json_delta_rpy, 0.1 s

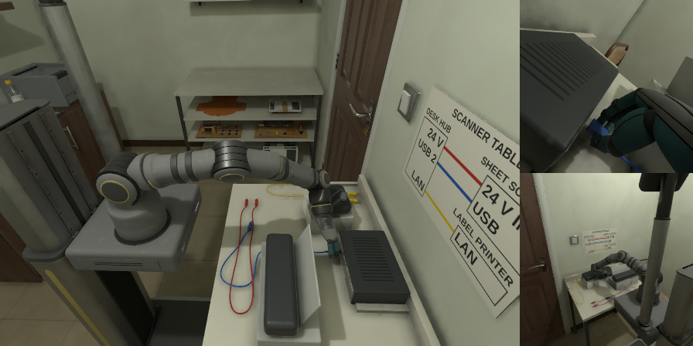R 598 23 813, 17 -12 -98, 1 -99 12, 12, tips 12 27 105, 19 52 105, 4 51 104. Base. Camera 418 -511 1494, -5 81 -59, 100 4 -2

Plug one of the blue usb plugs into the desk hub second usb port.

{"arm": {"position": {"x": 0.6, "y": -0.2, "z": -0.2}, "grip": 0.00}}
